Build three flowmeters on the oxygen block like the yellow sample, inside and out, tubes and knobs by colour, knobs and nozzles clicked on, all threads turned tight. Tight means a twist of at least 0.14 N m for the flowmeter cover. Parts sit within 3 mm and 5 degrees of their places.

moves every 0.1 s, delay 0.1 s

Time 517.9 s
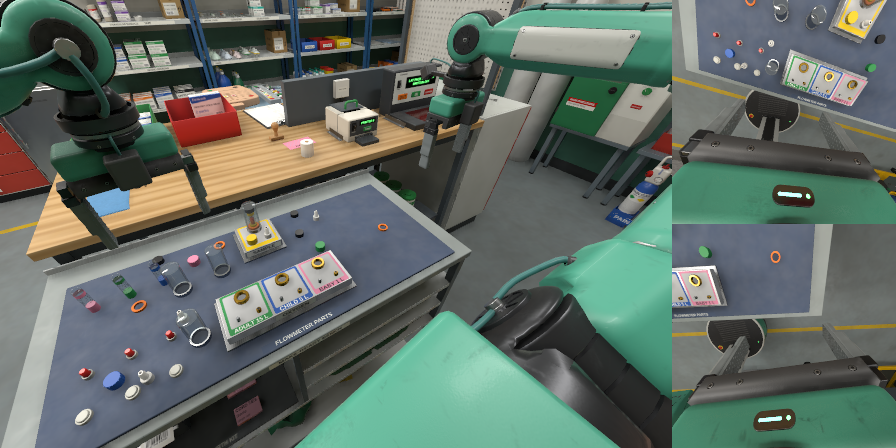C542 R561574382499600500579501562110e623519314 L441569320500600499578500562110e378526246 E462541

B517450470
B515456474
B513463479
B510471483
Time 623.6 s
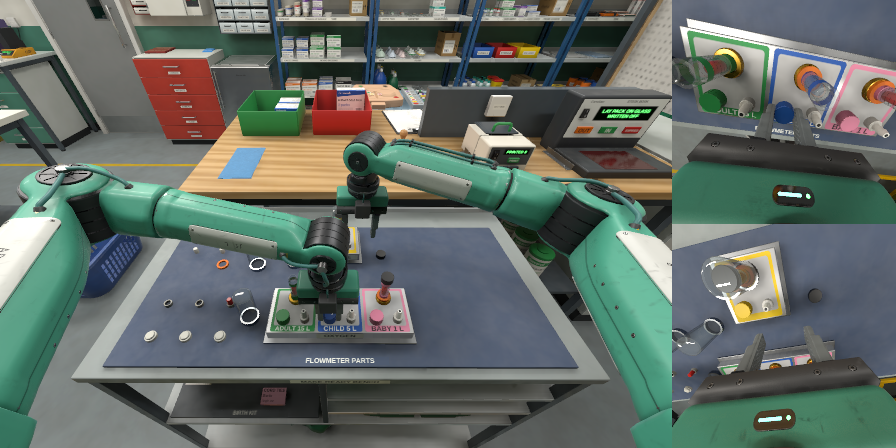C542 R518618369500600500600500500058e600570326 L500637322500600500600500500027e409563326 E500541

L500512500
L500514500
hold
R500500500 L500509500
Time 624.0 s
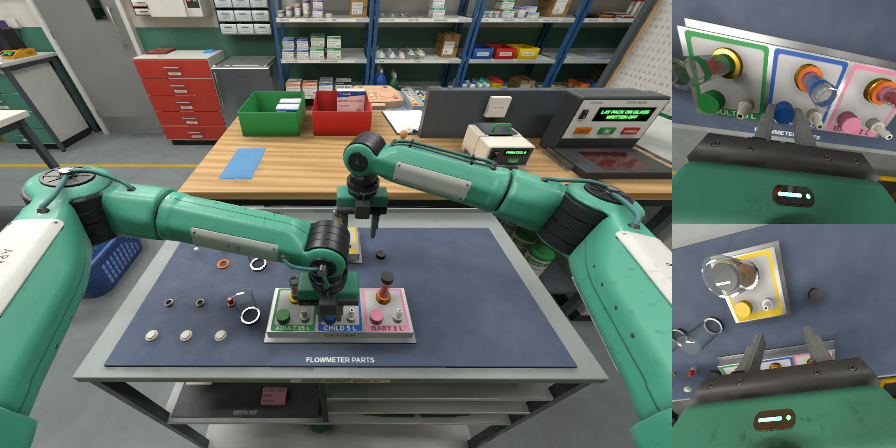C541 R518618370500600500600500500058e600571327 L500638323500600501600500499027e410564327 E500541

L500505500
L500501500
L500498500
hold
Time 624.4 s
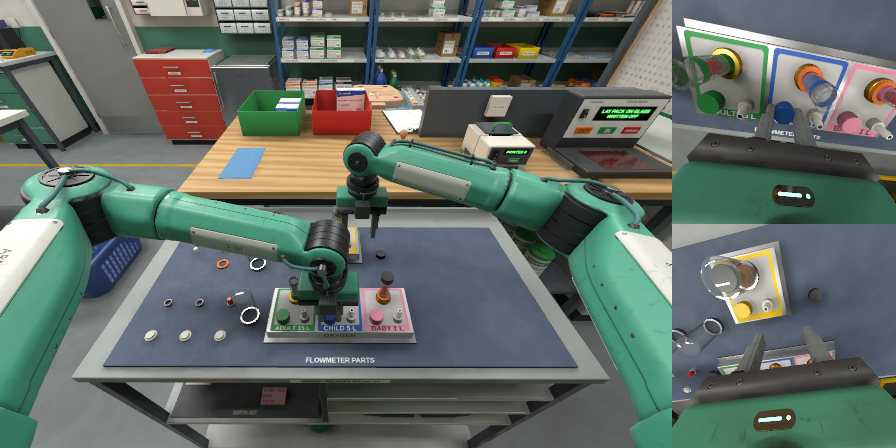C541 R518618369500600500600500500058e600570326 L500637323500600500600500499027e409564327 E500541

hold
L500499499
hold
L500499499500500500500
hold
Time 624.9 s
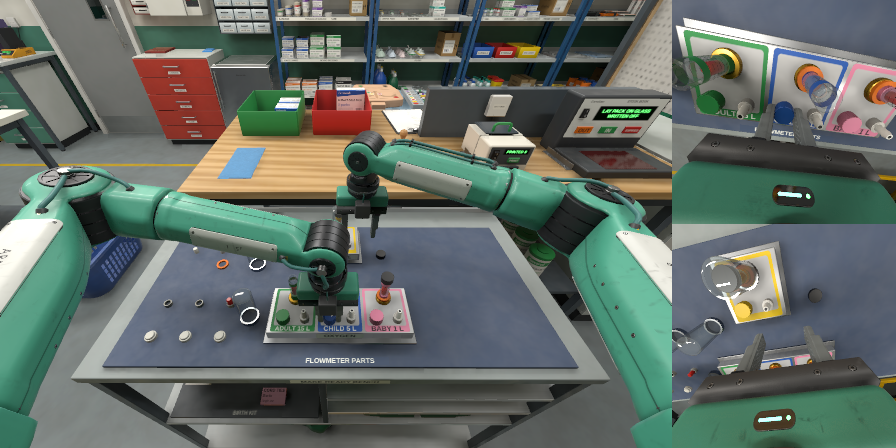C542 R518618369500600500600500500058e600570326 L500637322500600500600500499027e409564326 E500541

L500499499500500500515
hold
hold
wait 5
L500497499
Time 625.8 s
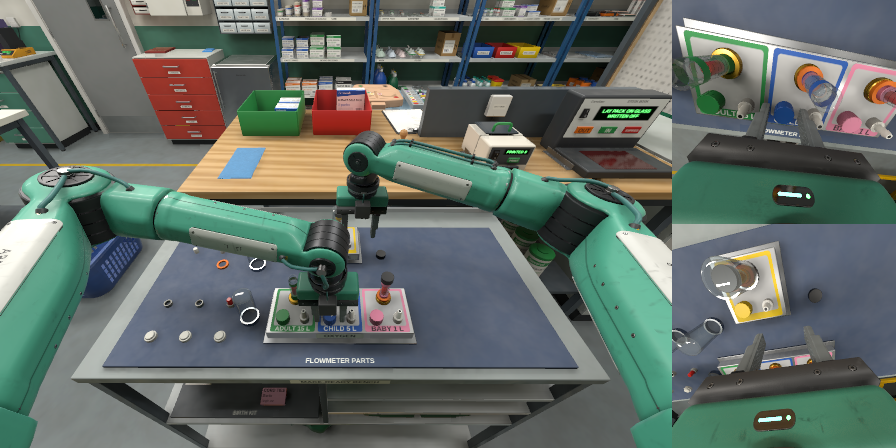C542 R518618369500600500600500500058e600570326 L500637322500600500600500499042e409564326 E500541

L500490499
L498479501
L495466502
L488458506
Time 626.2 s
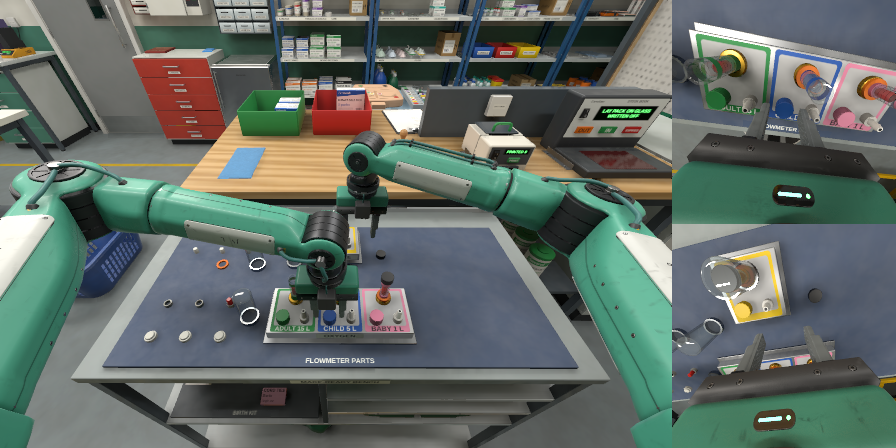C542 R518618369500600500600500500058e600570326 L499631323500600500600500499042e409561326 E500541

L477459512500499501500
L466468518
L459479523
R497499499 L455489526
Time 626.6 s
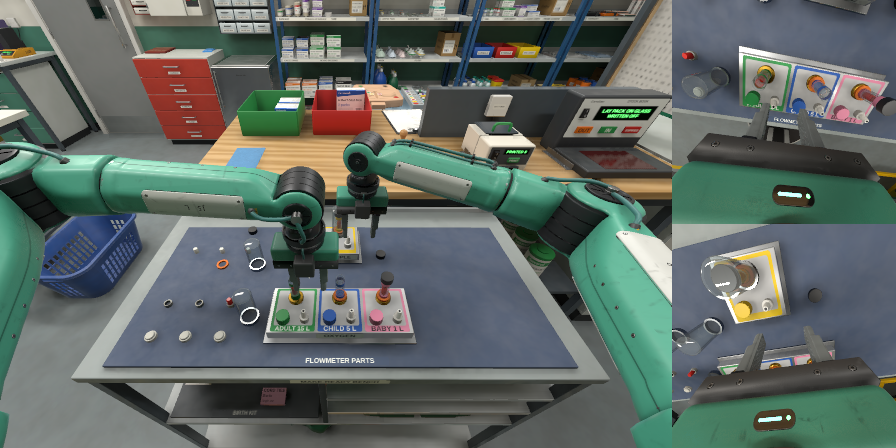C542 R518618369500600500600500500058e600570326 L488616329500600500600500500042e399553321 E500541

R491498499 L454497527e463501478
R480495500 L454501527e469501479
R466493499 L454502527
R455491499 L453502527
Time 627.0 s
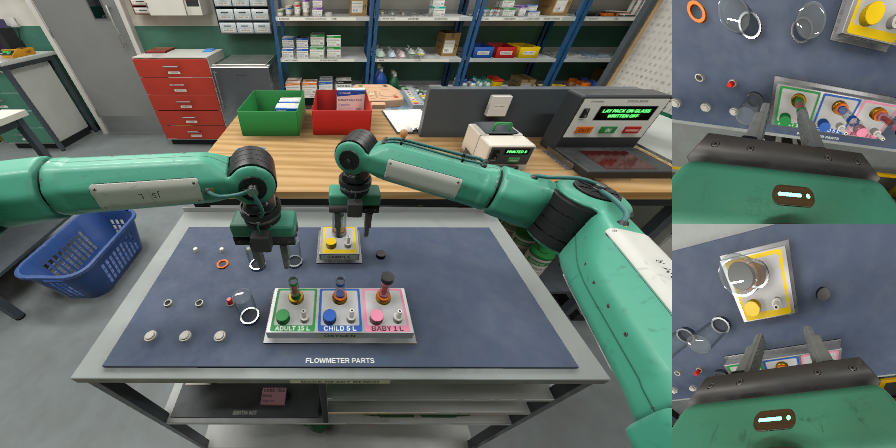C542 R512617369500600500600500500058e596570327 L469615341500600500600500500042e383553312 E500541

R449491499 L453502527
R448490499500500500500 L454503527
R448492499e449492505 L456505526
R453496499 L457508526
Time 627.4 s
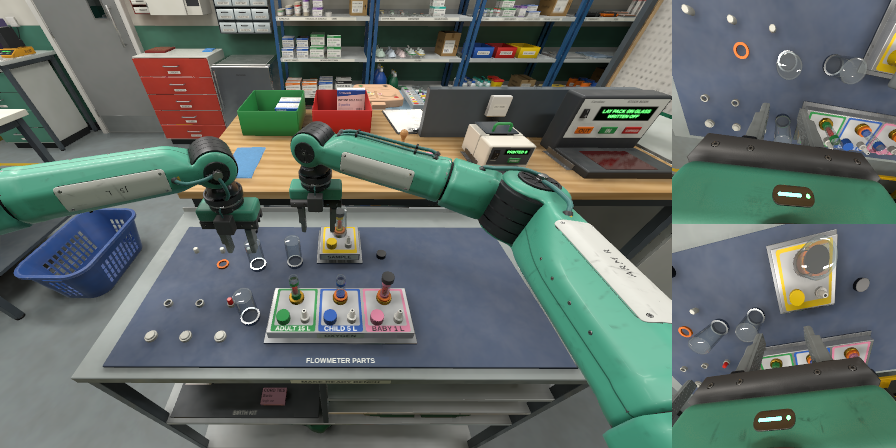C542 R490613369500600500600500500058e578568331 L449616353501600500600499500042e372555303 E500541

R463504499 L458515525
R476511498 L463524523
R489513499 L470534519e497511497
R498510499 L479539513
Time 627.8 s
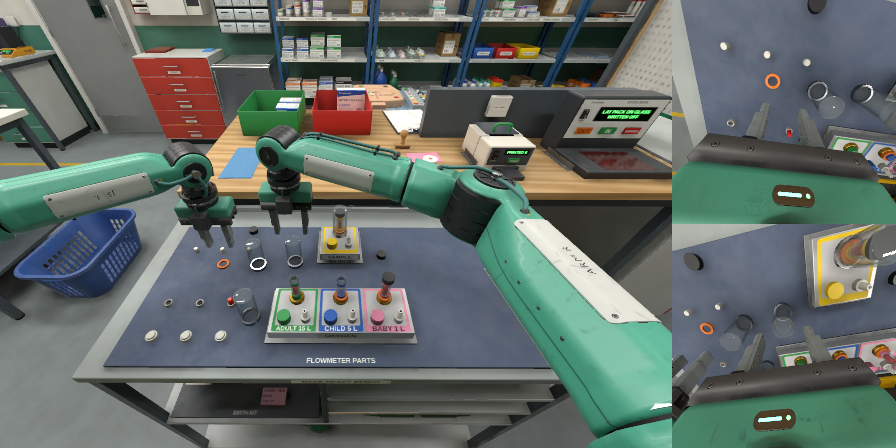C542 R476616369500600500600500500058e562568332 L432625364501600500600499500042e367559298 E500541

L488538507
L495532503
L499523500
L500512499
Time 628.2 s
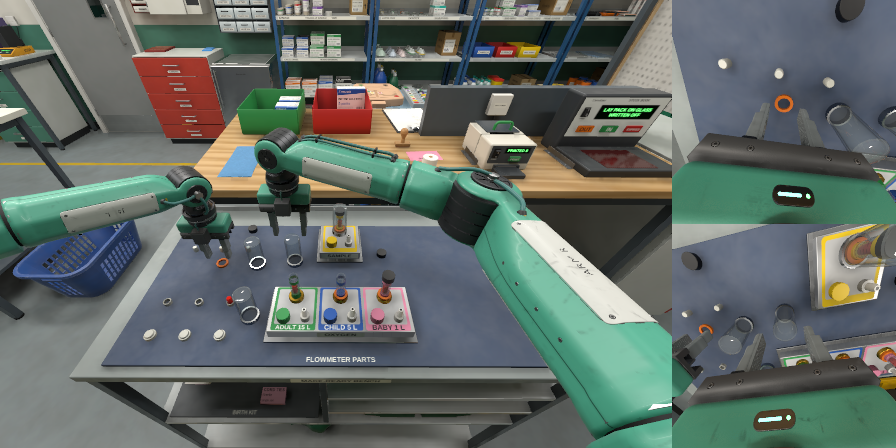C542 R475617369500600500600500500058e561569331 L426640367500600500600500500042e367565298 E500541

L501504499
hold
hold
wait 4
R502499499 L502498499
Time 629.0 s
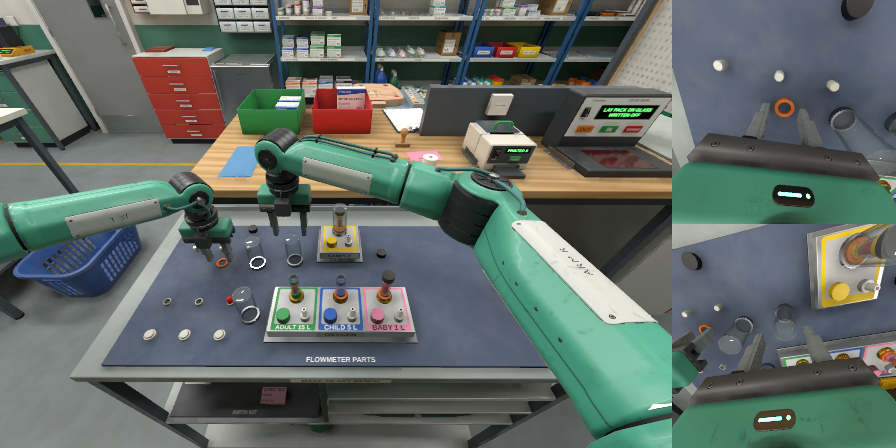C542 R475617369500600500600500500058e561569331 L426642367500600500600500500042e367565298 E500541

hold
R502499499
L502499499
hold
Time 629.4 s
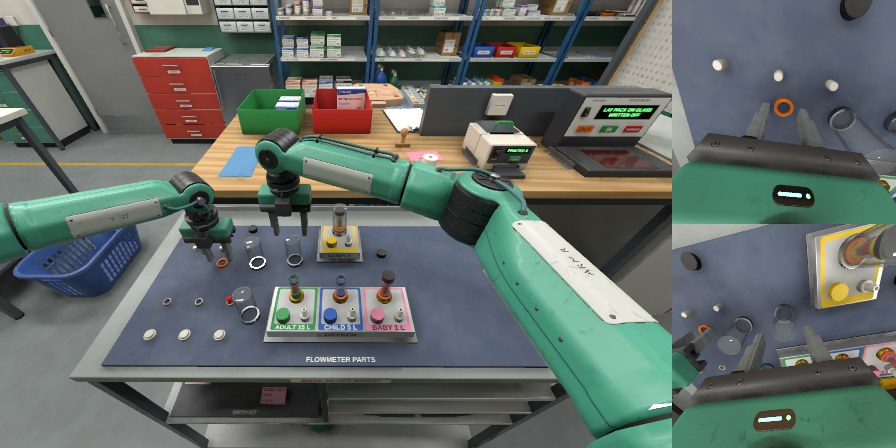C542 R476617369500600500600500500058e561569331 L426641367500600500600500500042e367565298 E500541

L501499499
R501504499
R501511499
R502520499
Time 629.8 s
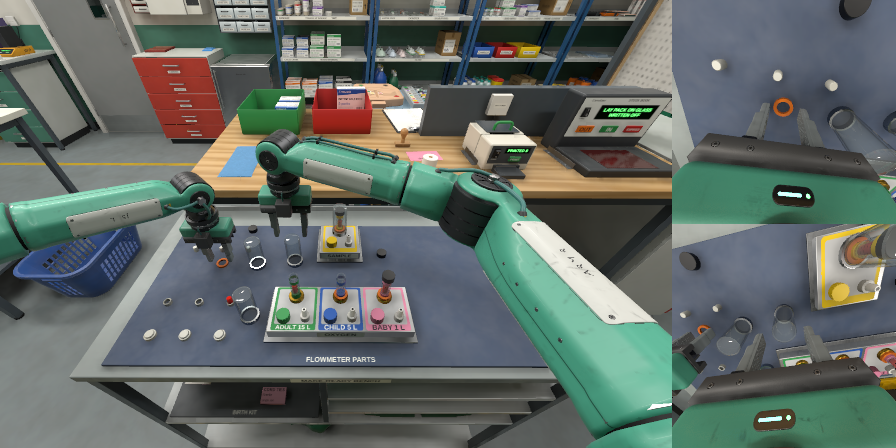C542 R476618369500600500600500500058e561569331 L427641367500600500600500500042e367565298 E500541

R502526499
R501523498
R501515498
R501506499
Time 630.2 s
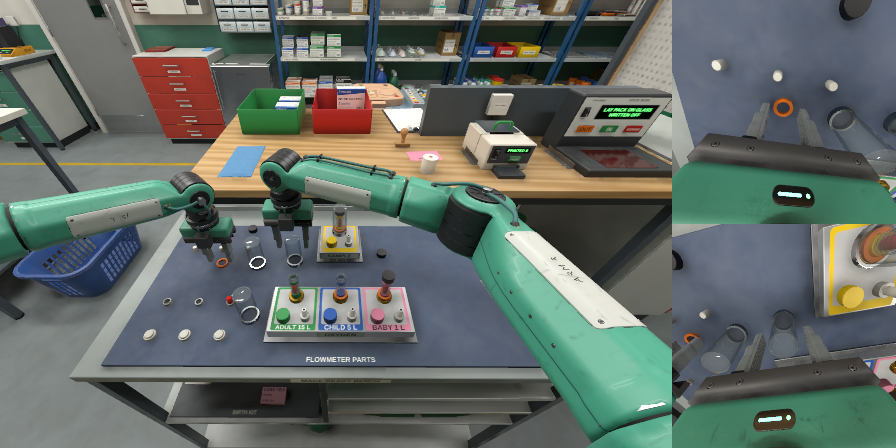C542 R476628369500600500600500500058e561575331 L427641367500600500600500500042e367565298 E500541

hold
hold
R501499499500500500477
hold
hold
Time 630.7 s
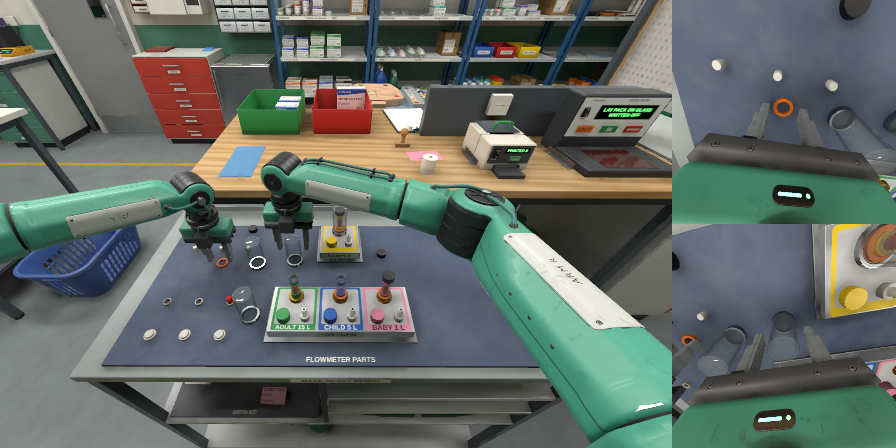C542 R476629369500600500600500500054e561576331 L427641367500600500600500500042e367565298 E500541

hold
hold
R501495499500498500494
R501490498500496500500
R507483495500493500500
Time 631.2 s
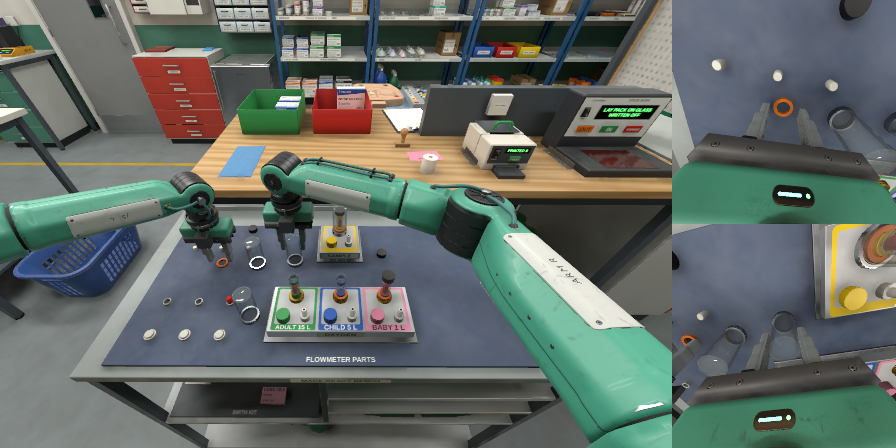C542 R476629369500600500600500501039e561576331 L427641367500600500600500500042e367565298 E500541

R515478491500490501500
R524475486500487501500e528488501
R531476481500486500500e534487500
R534477479500485500500e535488499
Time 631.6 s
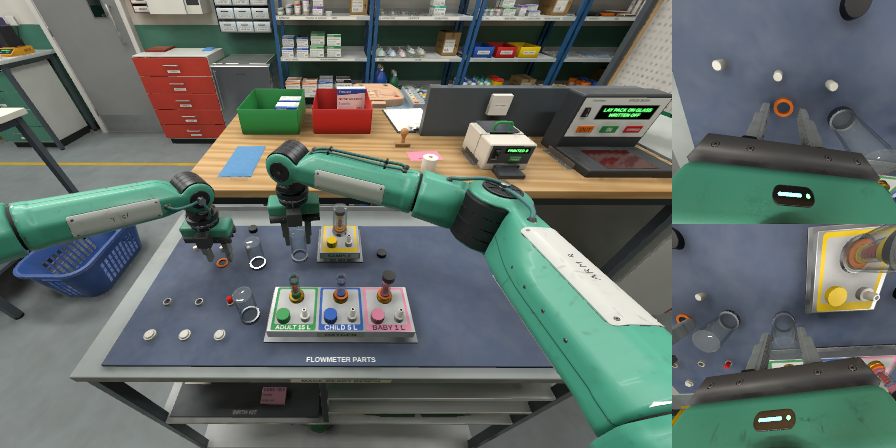C542 R482621366500600500599500515039e569572331 L427642367500600500600500500042e367565298 E500541

R534477479500484500500
R534477479499483500500
R535477479499482500500
R535477478500482500500
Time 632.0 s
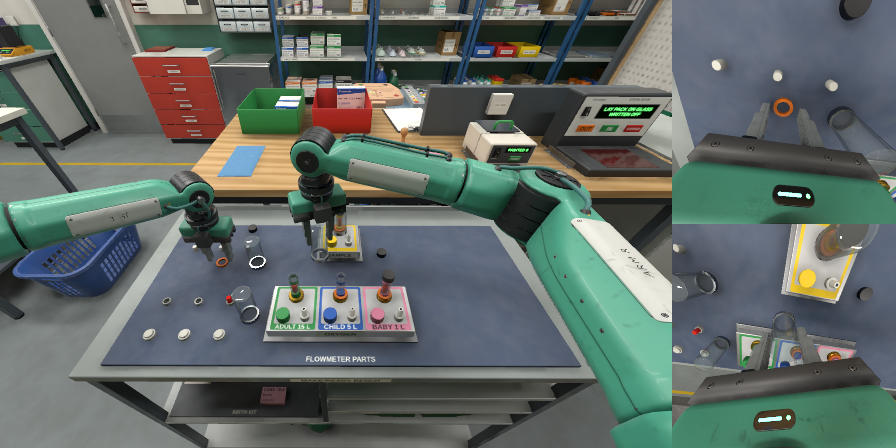C542 R496611357500600500593500538039e585566330 L426641367500600500600500500042e367565298 E500541

R535477478500482500500
R535477478500482500500
R535478479499483500500
R535478479499483500500e532489487
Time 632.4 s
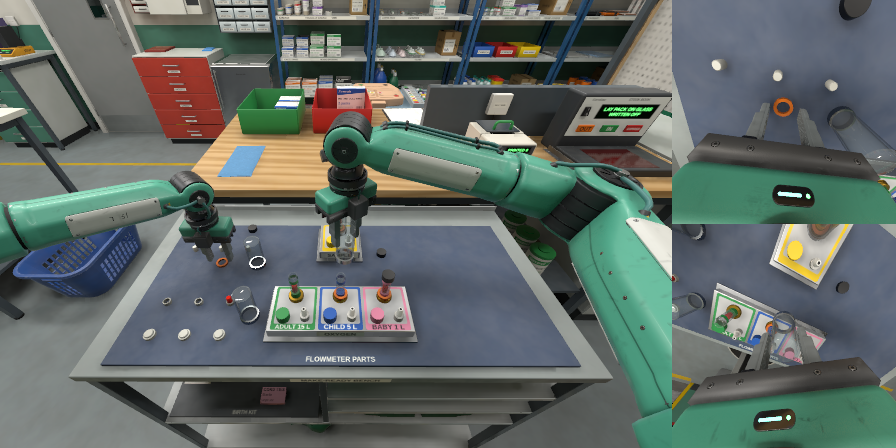C542 R510602348500600501579500561039e600563326 L426641367500600500600500500042e367565298 E500541

R534478478500483500500e534477484
R532481480500484500500e533479483
R529487482500485500500e526490485
R522497486499486500500e519501489
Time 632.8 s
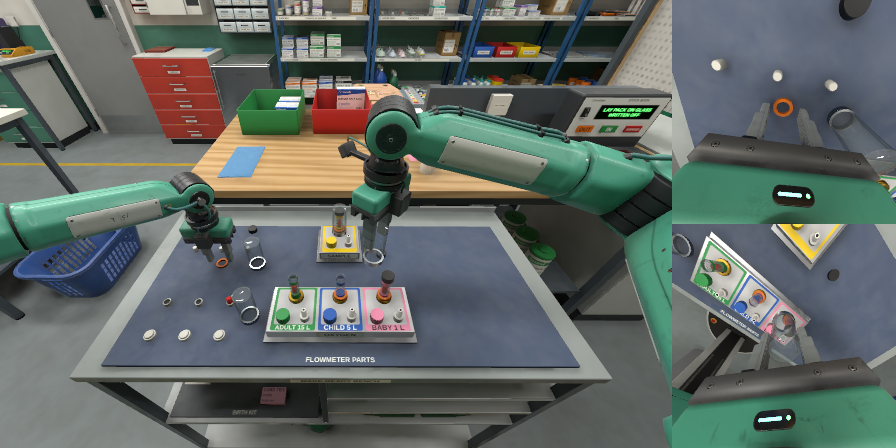C541 R525594339500600501562500579039e614556320 L426642367500600500600500500042e367565298 E500541

R514505491500488500500e512506493
R507509495500492500500e508507496
R503508497500495500500
R501505498
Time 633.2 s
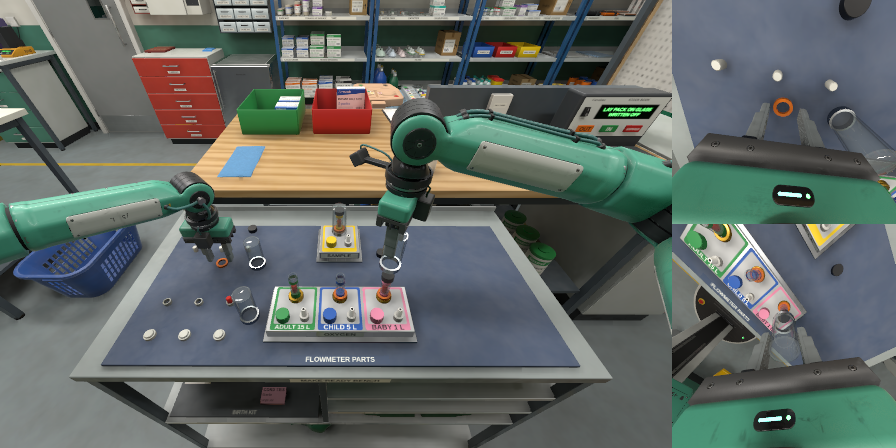C542 R531595335500600500547500588039e621557316 L426641367500600500600500500042e367565298 E500541

R500502499
hold
hold
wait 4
R501505499
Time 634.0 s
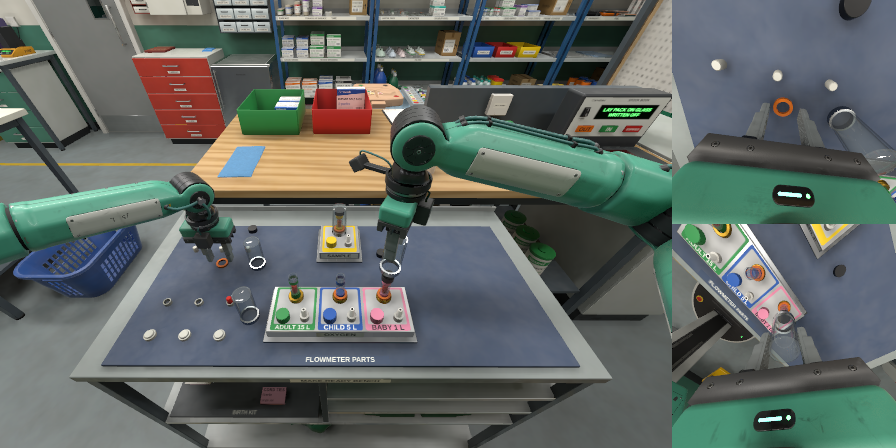C542 R531597335500600500546500589039e621558316 L426642367500600500600500500042e367565298 E500541

R501510500
R500512500
R500513499
R500518498
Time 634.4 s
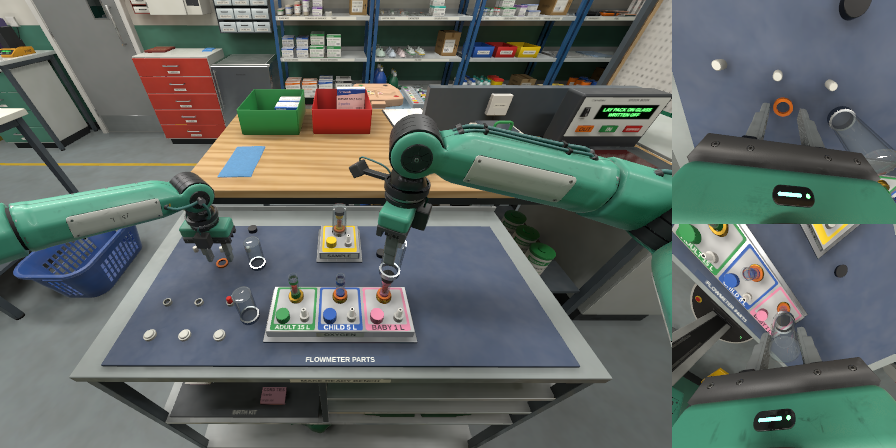C542 R531600336500600500546500589039e621560316 L426642367500600500600500500042e367565298 E500541

R501523499
R501528499
R501531499
R501526499
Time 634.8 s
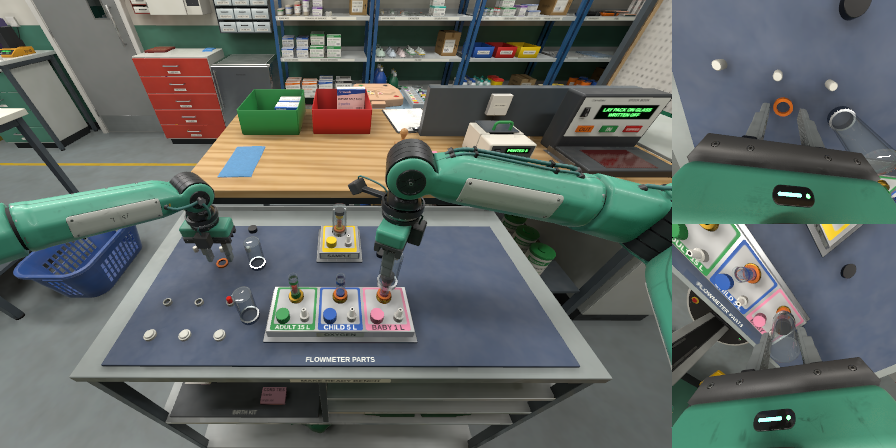C542 R531612336500600500545500589039e622568315 L426641367500600500600500500042e367565298 E500541

R500518499
R500511499
R500507499
R501504499
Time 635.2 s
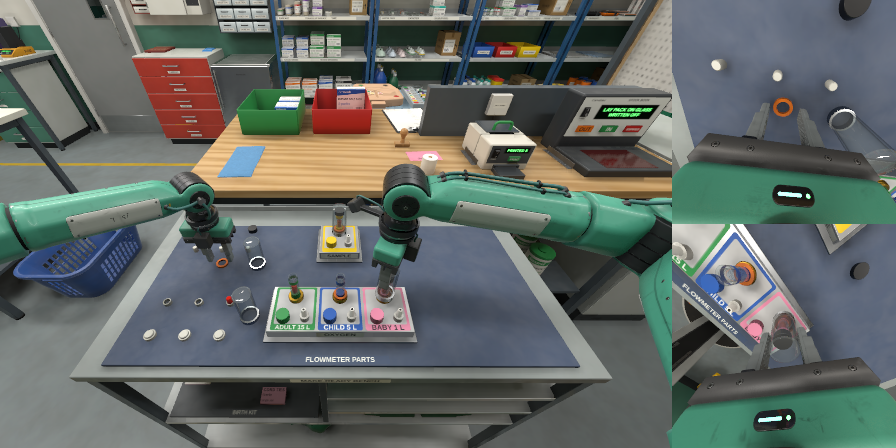C542 R531619335499600499545501589039e622571315 L426641367500600500600500500042e367565298 E500541

hold
hold
hold
R502503500499504500500
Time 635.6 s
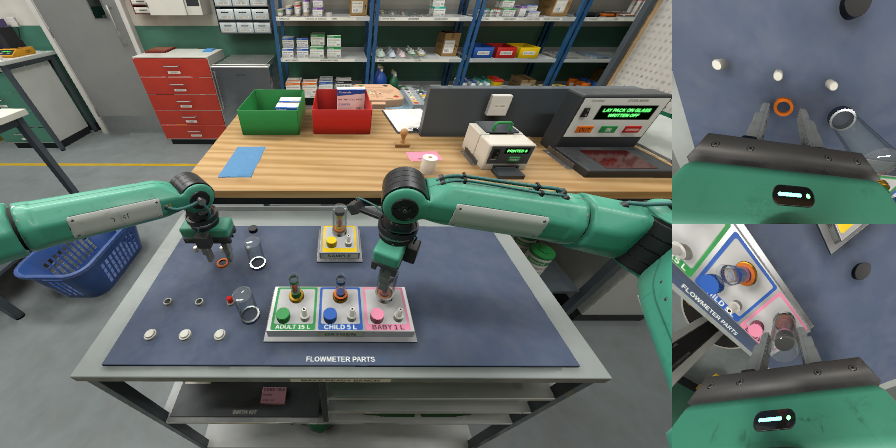C541 R531620335500600501545500589039e622571316 L426642367500600500600500500042e367566298 E500541

R502503500499521500500e500499500
R502503500499539500500
R502503500499548500500
R502503500499551499500
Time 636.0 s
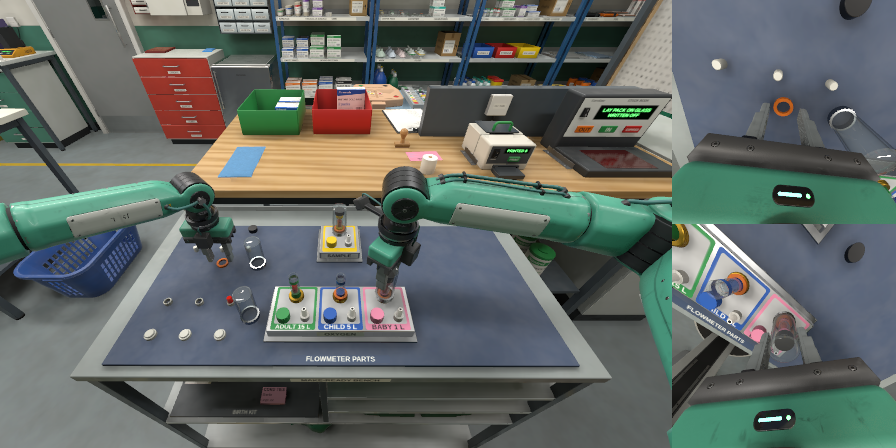C541 R531620336500600501569500572039e622570316 L426641367500600500600500500042e367565299 E500541

R502503500499551499500
R502503500499551499500e500503500
R501503500499550499500
R501503500499550499500
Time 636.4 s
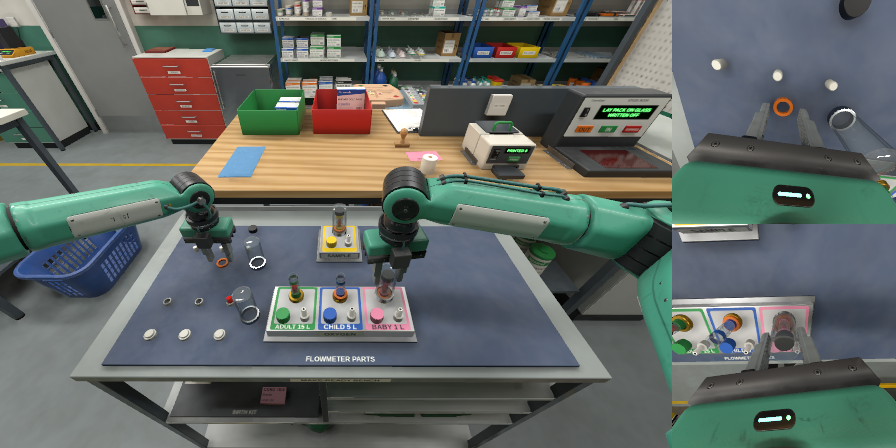C541 R531620336500600501600500506039e622571316 L426641367500600500600500500042e367565299 E500541

R501503500499551499500e498502501
R501503500499551499500
R501503500499551499500
R501503500499551499500
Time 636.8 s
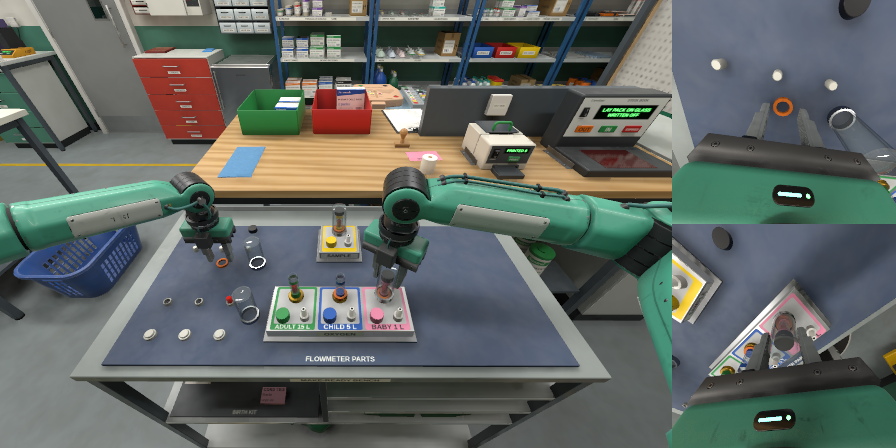C541 R531620336499600501578501437039e622572315 L426641367500600500600500500042e367565299 E500541

R500503500499551499500e499501501
R500503500499547499500
R500503500499530499500
hold
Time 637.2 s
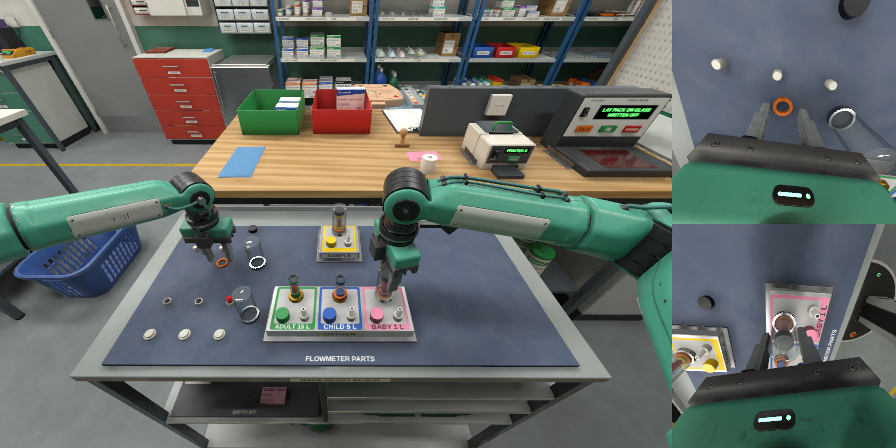C541 R531620336499600501517501401039e622572316 L426641367500600500600500500042e367565299 E500541

hold
hold
R500499500500500500500
hold
hold
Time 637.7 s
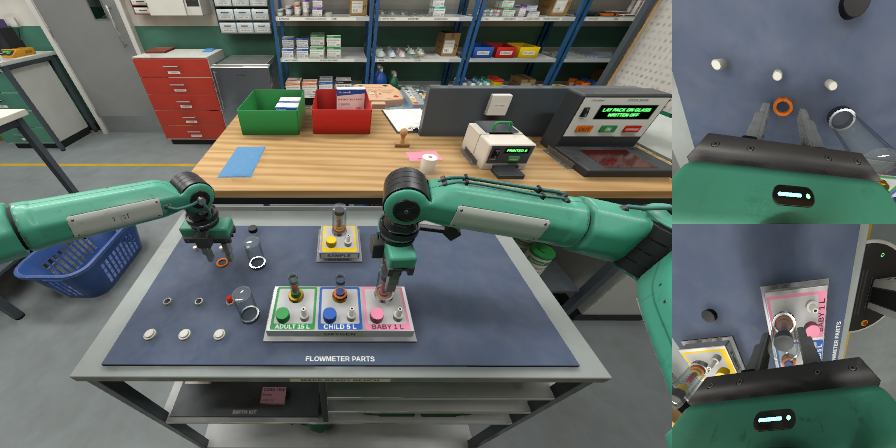C541 R531620335499600501507501400039e622573315 L426641367500600500600500500042e367565299 E500541

hold
R500499499
hold
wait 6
R500499499500500500511
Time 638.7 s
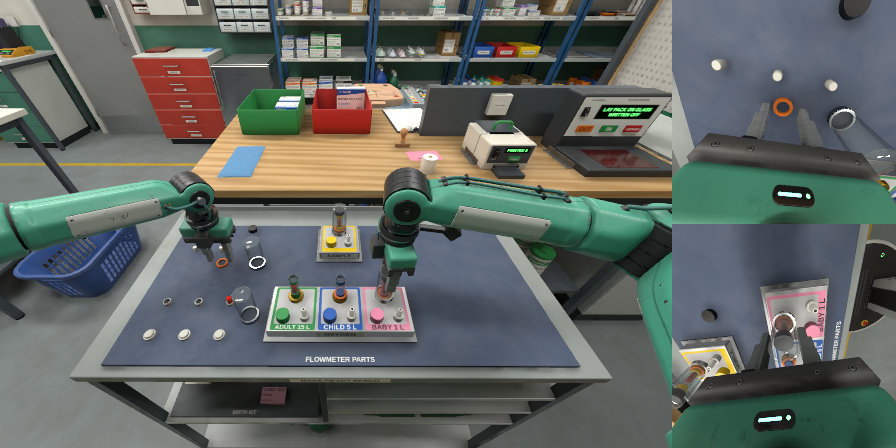C542 R531620335499600501507501400039e622572315 L426641367500600500600500500042e367565298 E500541

hold
R501499499500498500500
R501501499499480500500
R501503500499458500500
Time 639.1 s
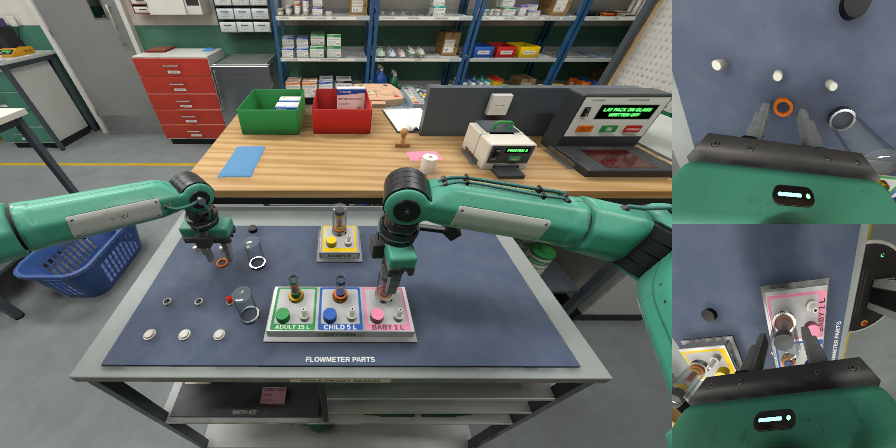C542 R531620335499600501508501400050e622572315 L426641367500600500600500500042e367565298 E500541

R500502500500446500500
R500500500500444500500e500498501
R501499499500444500500
R501499499500444501500
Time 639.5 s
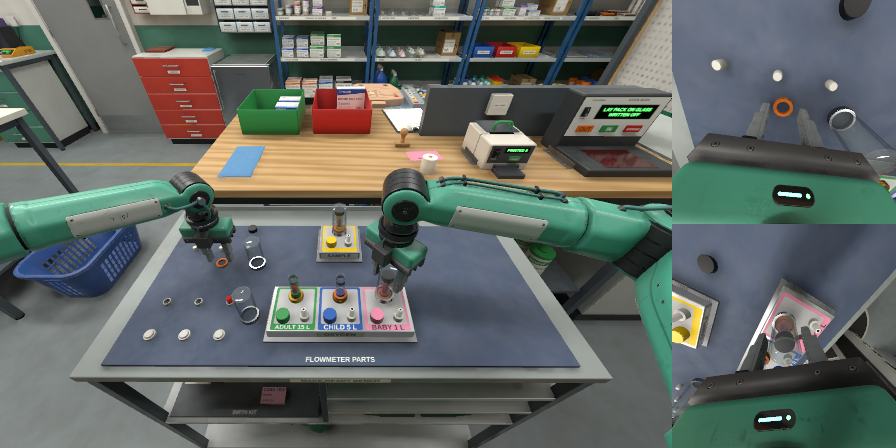C542 R531621335500600500571500430050e622572315 L426641367500600500600500500042e367565298 E500541

R501499499500444501500e500498500
R501500499500444501500
R500499499500444501500
R500500498500444501500
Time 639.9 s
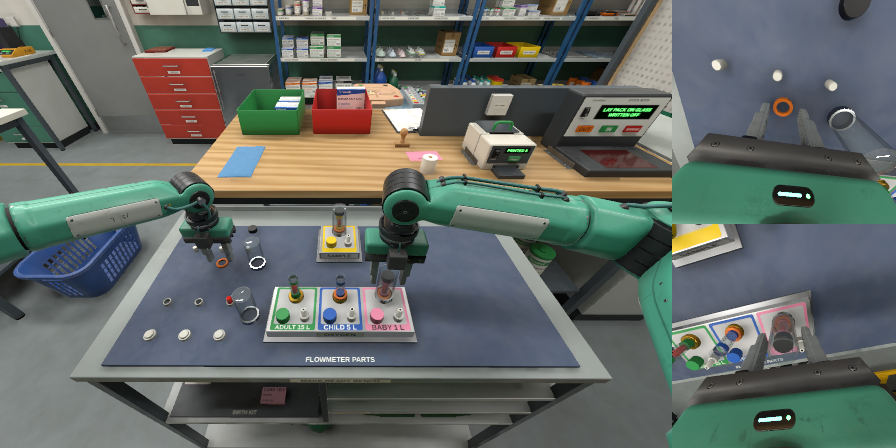C542 R531621335500600500600500506050e622572315 L426641367500600500600500500042e367565298 E500541

R500499499500444501500e499497501
R501499499500444500500
R501499499501444500500
R500500499500444501500
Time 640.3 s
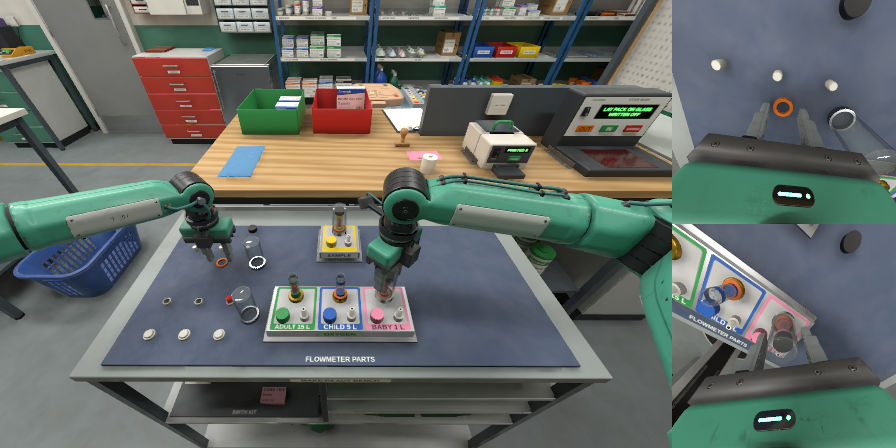C542 R531620335500600500563500578050e622570315 L426641367500600500600500500042e367565298 E500541

R500500499500444501500e501497500
R501499499500444501500
R501498499500444501500
R501499499500444501500
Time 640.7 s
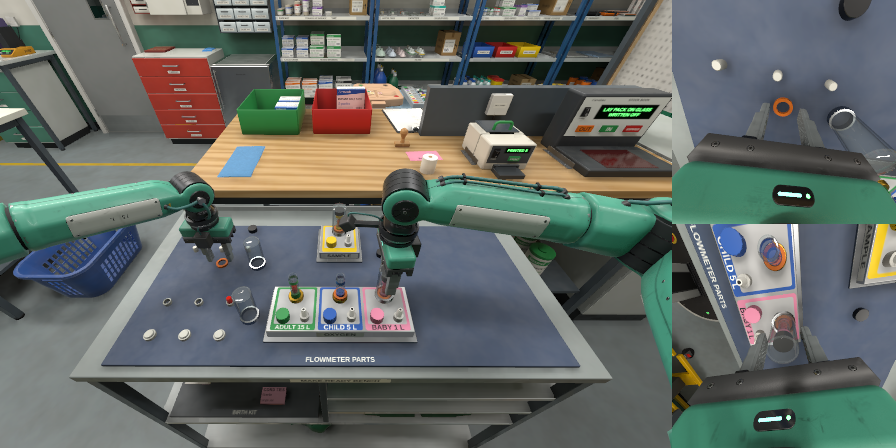C542 R531621335500600500484500599050e622570315 L426641367500600500600500500042e367565298 E500541

R500500499501444501500e498497501
R500500499501444501500
R500499499500444501500
R501499499500444500500
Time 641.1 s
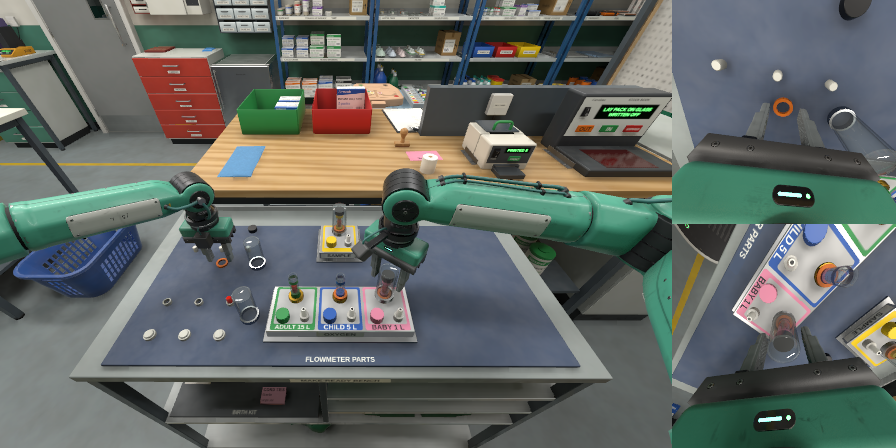C542 R531621335500600500416500555050e622569315 L426641367500600500600500500042e367565298 E500541

R501499499501444501500
R501499499500444501500e500499500
R501499499500445501500
R500499499500444501500
